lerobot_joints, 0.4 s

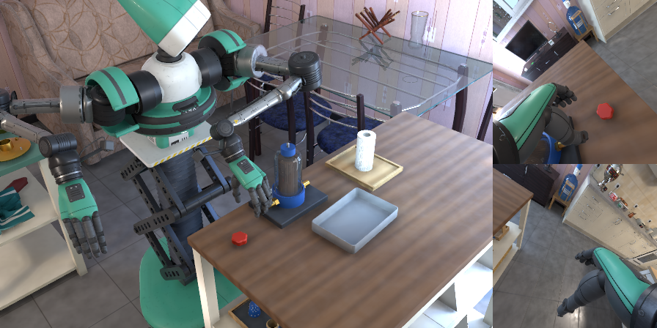R joints 79 120 -65 131 -96 58 -147, 370 -449 210, 0 1 -100, 97 -25 0, 96, tips 15 -12 123, 21 106 124, 4 106 125, -13 107 122, -28 104 102. L joints 103 18 -102 114 54 -86 103, 442 -49 107, 0 0 -100, -100 -4 0, 68, tips 14 -5 124, 21 -88 125, 4 -89 126, -13 -88 121, -28 -91 109. Torso joints 228. Base. Camera 1259 -702 968, -64 52 -57, 65 76 -5
{"right_j1.pos": 79.5, "right_j2.pos": 120.0, "right_j3.pos": -64.8, "right_j4.pos": 131.4, "right_j5.pos": -96.1, "right_j6.pos": 58.0, "right_j7.pos": -146.8, "right_grip.pos": 100, "right_thumb_x.pos": 15.0, "right_thumb_y.pos": -12.1, "right_thumb_z.pos": 123.1, "right_index_x.pos": 21.1, "right_index_y.pos": 105.7, "right_index_z.pos": 124.2, "right_middle_x.pos": 4.0, "right_middle_y.pos": 106.3, "right_middle_z.pos": 125.3, "right_ring_x.pos": -12.5, "right_ring_y.pos": 106.7, "right_ring_z.pos": 121.6, "right_little_x.pos": -28.1, "right_little_y.pos": 104.4, "right_little_z.pos": 102.2, "left_j1.pos": 103.5, "left_j2.pos": 18.0, "left_j3.pos": -101.7, "left_j4.pos": 113.9, "left_j5.pos": 53.7, "left_j6.pos": -85.8, "left_j7.pos": 102.7, "left_grip.pos": 71, "left_thumb_x.pos": 14.5, "left_thumb_y.pos": -5.3, "left_thumb_z.pos": 124.2, "left_index_x.pos": 21.3, "left_index_y.pos": -87.7, "left_index_z.pos": 125.5, "left_middle_x.pos": 3.7, "left_middle_y.pos": -88.7, "left_middle_z.pos": 125.5, "left_ring_x.pos": -12.7, "left_ring_y.pos": -88.3, "left_ring_z.pos": 121.4, "left_little_x.pos": -28.0, "left_little_y.pos": -90.9, "left_little_z.pos": 108.7, "t1.pos": 227.9, "forward.pos": 0.0, "left.pos": 0.0, "turn_left.pos": 0.0}

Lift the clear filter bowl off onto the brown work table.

{"right_j1.pos": 79.5, "right_j2.pos": 120.0, "right_j3.pos": -64.7, "right_j4.pos": 131.4, "right_j5.pos": -96.1, "right_j6.pos": 58.0, "right_j7.pos": -146.8, "right_grip.pos": 100, "right_thumb_x.pos": 14.9, "right_thumb_y.pos": -12.0, "right_thumb_z.pos": 123.1, "right_index_x.pos": 21.1, "right_index_y.pos": 105.6, "right_index_z.pos": 124.3, "right_middle_x.pos": 3.9, "right_middle_y.pos": 106.3, "right_middle_z.pos": 125.3, "right_ring_x.pos": -12.6, "right_ring_y.pos": 106.7, "right_ring_z.pos": 121.6, "right_little_x.pos": -28.2, "right_little_y.pos": 104.3, "right_little_z.pos": 102.2, "left_j1.pos": 107.7, "left_j2.pos": 33.1, "left_j3.pos": -98.5, "left_j4.pos": 123.7, "left_j5.pos": 58.0, "left_j6.pos": -75.4, "left_j7.pos": 81.9, "left_grip.pos": 71, "left_thumb_x.pos": 14.6, "left_thumb_y.pos": -5.3, "left_thumb_z.pos": 124.2, "left_index_x.pos": 21.3, "left_index_y.pos": -87.9, "left_index_z.pos": 125.5, "left_middle_x.pos": 3.7, "left_middle_y.pos": -88.6, "left_middle_z.pos": 125.6, "left_ring_x.pos": -12.6, "left_ring_y.pos": -87.8, "left_ring_z.pos": 121.4, "left_little_x.pos": -27.8, "left_little_y.pos": -89.8, "left_little_z.pos": 108.6, "t1.pos": 228.0, "forward.pos": 0.0, "left.pos": -0.1, "turn_left.pos": 0.0}
